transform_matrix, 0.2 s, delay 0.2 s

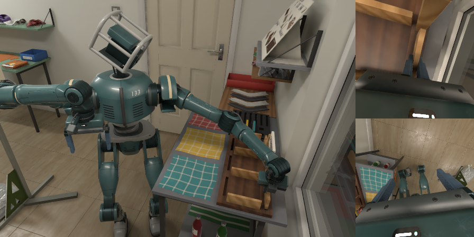R 403 -105 1101, 0 0 -100, 0 -100 0, 110. L 454 596 821, -30 15 -94, 45 89 0, 11. Base. Camera 1103 71 1629, -84 16 -52, 17 99 2
right matrix: 1.000 0.000 0.000 0.403 0.000 -1.000 0.000 -0.105 0.000 0.000 -1.000 1.101; gripper: 0.110
left matrix: -0.844 0.447 -0.298 0.454 0.420 0.895 0.152 0.596 0.334 0.003 -0.942 0.821; gripper: 0.011
base: 0.000 0.000 0.000

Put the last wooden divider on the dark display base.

left matrix: -0.845 0.446 -0.295 0.455 0.417 0.895 0.159 0.595 0.335 0.011 -0.942 0.811; gripper: 0.000
